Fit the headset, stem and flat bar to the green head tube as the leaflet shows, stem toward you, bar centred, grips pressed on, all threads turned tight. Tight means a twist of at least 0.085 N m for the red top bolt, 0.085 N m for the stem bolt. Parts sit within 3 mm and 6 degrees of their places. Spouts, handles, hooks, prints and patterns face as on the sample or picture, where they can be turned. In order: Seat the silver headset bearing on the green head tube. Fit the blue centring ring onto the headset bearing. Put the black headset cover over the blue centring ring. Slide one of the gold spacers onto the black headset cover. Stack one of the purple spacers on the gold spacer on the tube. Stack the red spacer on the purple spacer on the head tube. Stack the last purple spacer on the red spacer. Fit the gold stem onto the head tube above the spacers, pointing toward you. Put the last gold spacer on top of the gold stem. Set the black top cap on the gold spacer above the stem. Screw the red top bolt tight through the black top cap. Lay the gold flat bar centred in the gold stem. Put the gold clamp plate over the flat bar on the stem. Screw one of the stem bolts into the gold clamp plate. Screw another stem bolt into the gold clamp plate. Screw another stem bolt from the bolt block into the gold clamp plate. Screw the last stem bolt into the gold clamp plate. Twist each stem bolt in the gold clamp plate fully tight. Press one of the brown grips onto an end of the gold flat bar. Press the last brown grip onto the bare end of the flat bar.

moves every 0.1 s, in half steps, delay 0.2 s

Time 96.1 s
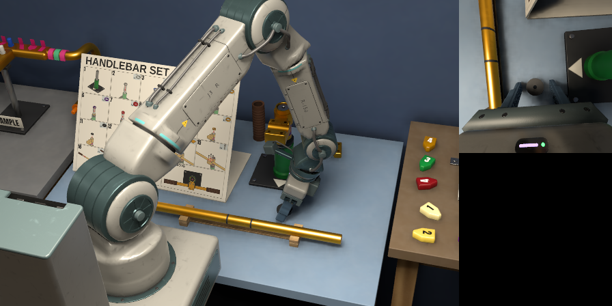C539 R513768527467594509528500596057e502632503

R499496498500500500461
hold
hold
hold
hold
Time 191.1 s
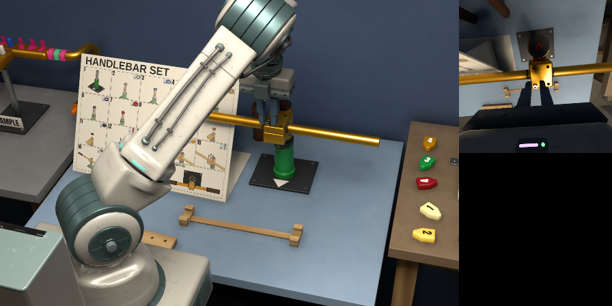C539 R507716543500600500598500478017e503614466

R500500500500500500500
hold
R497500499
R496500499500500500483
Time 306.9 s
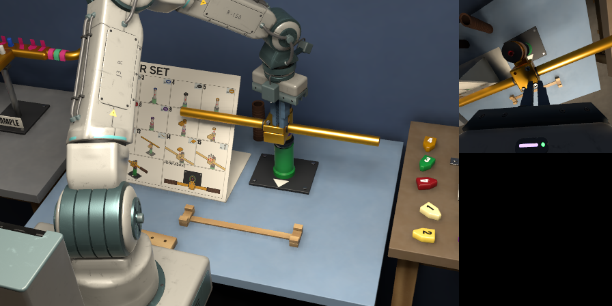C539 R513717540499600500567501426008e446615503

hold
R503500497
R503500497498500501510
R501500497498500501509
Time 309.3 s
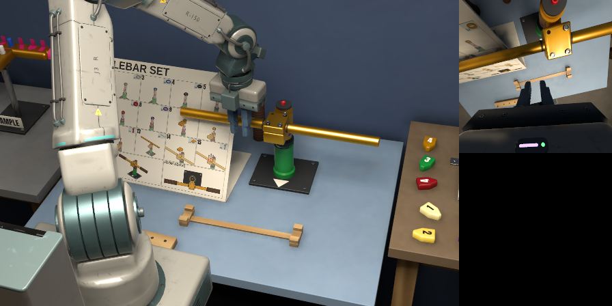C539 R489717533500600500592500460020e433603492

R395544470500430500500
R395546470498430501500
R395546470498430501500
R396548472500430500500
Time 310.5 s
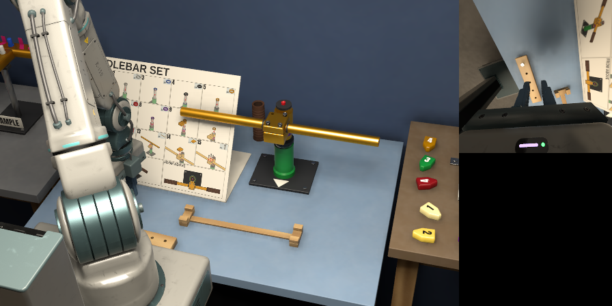C539 R423748514500600500544500590023e418605491

R484538497
R498522501501498502500
hold
hold
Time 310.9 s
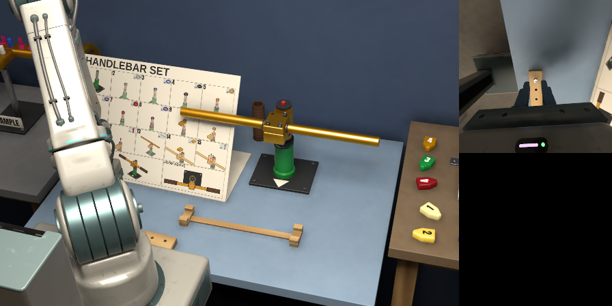C539 R416757512500600500529500596023e417611497

hold
hold
R502500499
hold
R502500499
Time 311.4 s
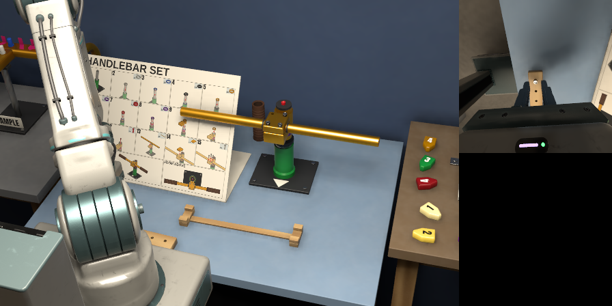C539 R416757512500600500529500596023e417611497

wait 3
R500510500
R502522499
R502526499
R502522499
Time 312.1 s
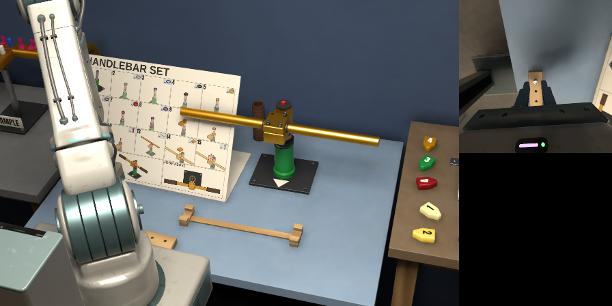C539 R416759512500600500529500596023e418612498

R500512500
R500506500
hold
hold
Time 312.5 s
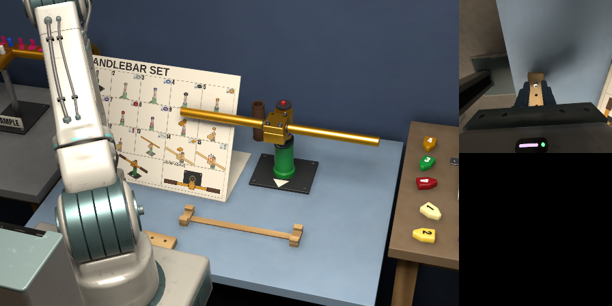C539 R417763512500600500529500596023e419616502

R500498500500500500477
hold
R500500500
hold
hold
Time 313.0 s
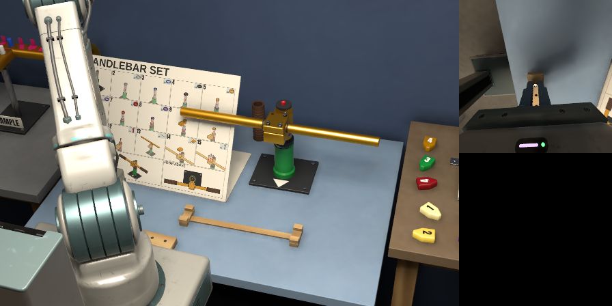C539 R417763512500600500529500596009e419616501

hold
R500482500
R503462501500498500500
R507442502500490500500
R516432505500476500500
R532426513500456500500
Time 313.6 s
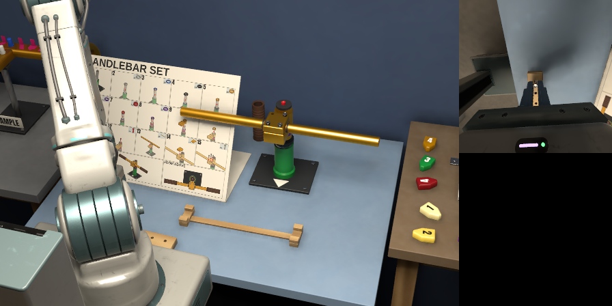C539 R417759512500600500528500596009e419613498

R546424518499438498500
R553430520499430498500
R551438521499428498500
R552446523500428500500
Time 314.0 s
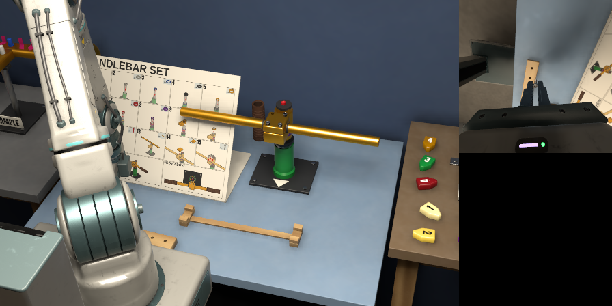C539 R424742515500600500493500600009e424599485

R552448523500428500500
R553454520499430498500
R553458520499430498500
R551462521499428498500
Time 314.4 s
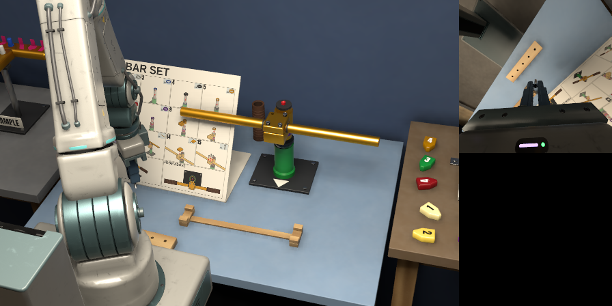C539 R433732519500600501450499586009e432594480

R551464521498428501500
R551466521498428501500
R551468521500428500500
R551470521500428500500e545496485
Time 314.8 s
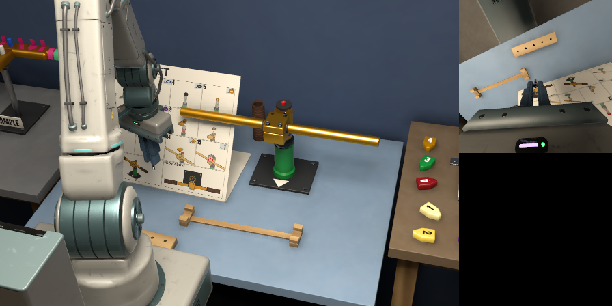C539 R444724524500600500414500551009e442591475

R551472521499428498500e545500489
R554474522499428498500e541502490
R552476523500428500500
R551476521500428500500
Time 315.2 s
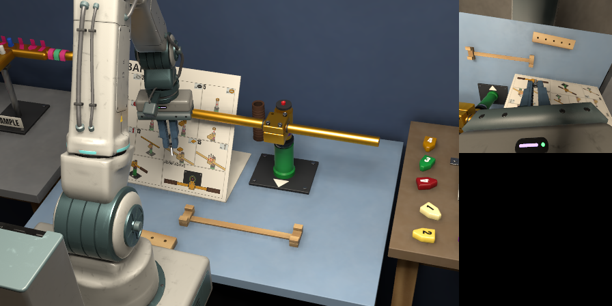C539 R455717528500600500400500501009e451590472

R551476521500428500500
R551476521500428500500
R551476521500428500500
R551478521500428500500
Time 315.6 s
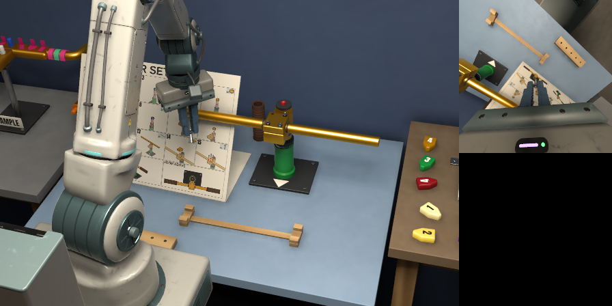C539 R467712533500600500416500446009e461591470

R551480521500428500500
R552480523499428498500
R552480523499428498500
R551482521500428500500
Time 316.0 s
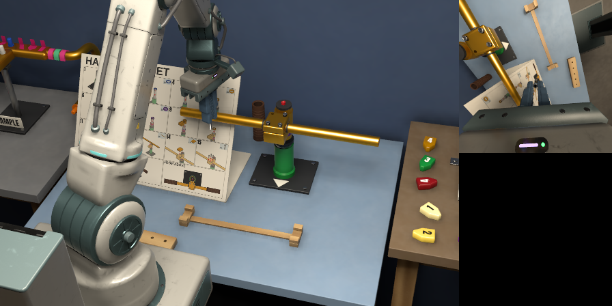C539 R478707538500600500454500411009e468593469

R551482521500428500500
R551482521500428500500
R551482521500428500500
R551486521500428500500
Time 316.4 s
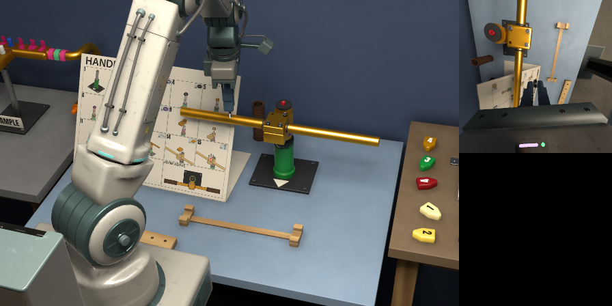C539 R488703542500600500503500400009e477597469

R551488521500426500500
R552490523500426500500
R551494521500430500500
R546502518500436500500
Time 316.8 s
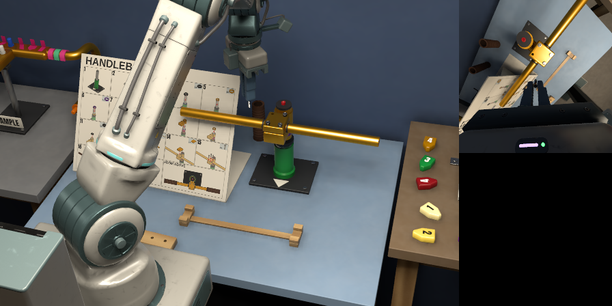C539 R498700546500600500547500412009e483600469

R539512516500446500500
R523522511500466500500
R510530505499486498500
R500520500
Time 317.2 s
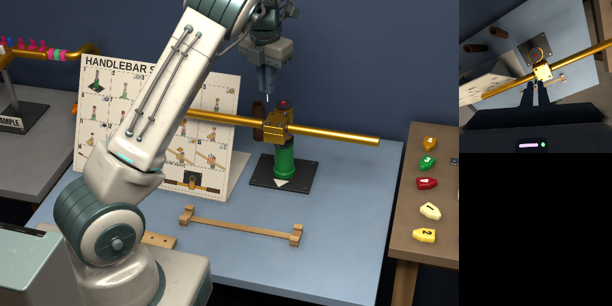C539 R507701550500600500581500442009e491607470

R497508499
R500500500
hold
R501502502
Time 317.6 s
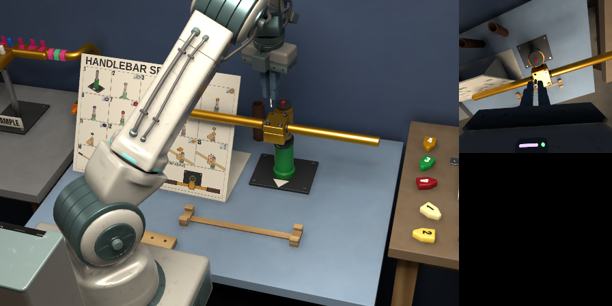C539 R508705551501600500585499447009e493609472

R501512504
R504522507
R504526507501498502500
R504522505
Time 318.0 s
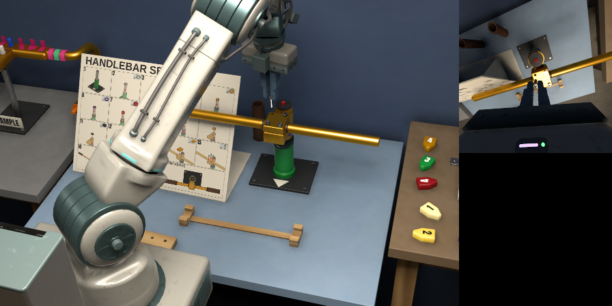C539 R508705551500600500585499447009e493610472

R501520502
R500516500
R498510501
hold
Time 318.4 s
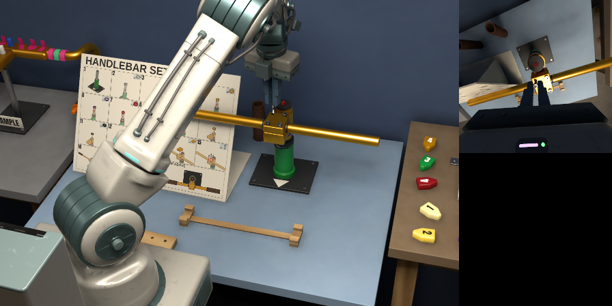C539 R509711552500600500585500448009e495612474

hold
R501504502500500500500
R501500502
R501506502
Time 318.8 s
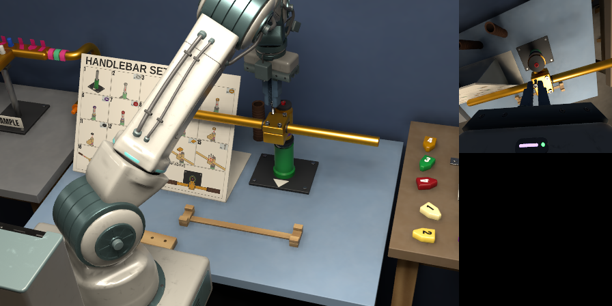C539 R509711552500600500585500448009e495612474

R500512500
hold
hold
R499504498
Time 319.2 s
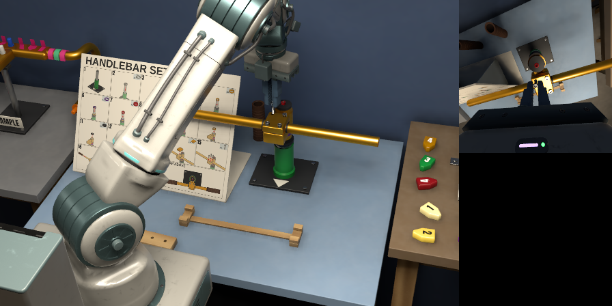C539 R509711552500600500585500448009e495613475

R499498496
hold
R499502496
R497508499
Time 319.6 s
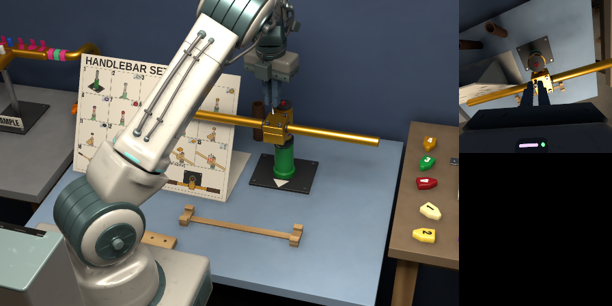C539 R509710552500600500585500448009e495612474

R500512500
hold
hold
hold
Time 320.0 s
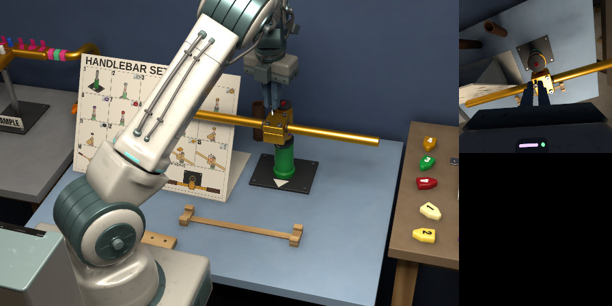C539 R509712552500600500585500448009e495613474

R500510500
R500520500
R500522500
R500518500
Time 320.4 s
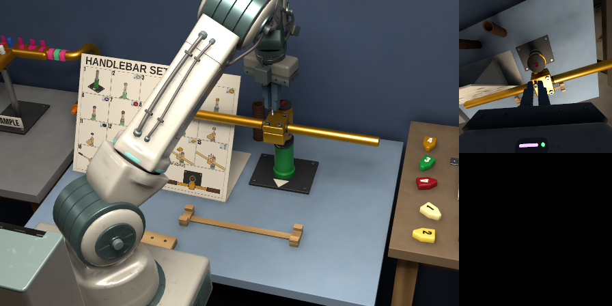C539 R509714552500600500585500448009e496613475

hold
R499506498
hold
hold
